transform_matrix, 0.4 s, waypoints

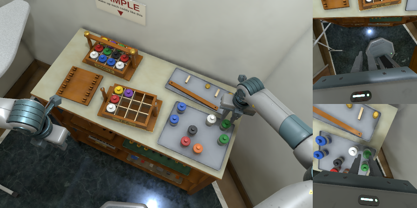R 599 -448 105, 0 1 -100, -17 -98 -1, 30. L 392 179 248, 0 0 -100, -23 -97 0, 17. Base. Camera 175 -137 1087, 43 0 -90, 7 -100 3
right matrix: 0.985 -0.173 0.003 0.599 -0.173 -0.985 0.005 -0.448 0.002 -0.005 -1.000 0.105; gripper: 0.030
left matrix: 0.974 -0.226 0.000 0.392 -0.226 -0.974 0.001 0.179 0.000 -0.001 -1.000 0.248; gripper: 0.017
base: 0.000 0.000 0.000

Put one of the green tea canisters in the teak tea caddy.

right matrix: 0.985 -0.175 0.000 0.596 -0.175 -0.985 0.004 -0.460 -0.001 -0.004 -1.000 0.092
left matrix: 0.974 -0.226 0.000 0.392 -0.226 -0.974 0.002 0.179 0.000 -0.001 -1.000 0.248
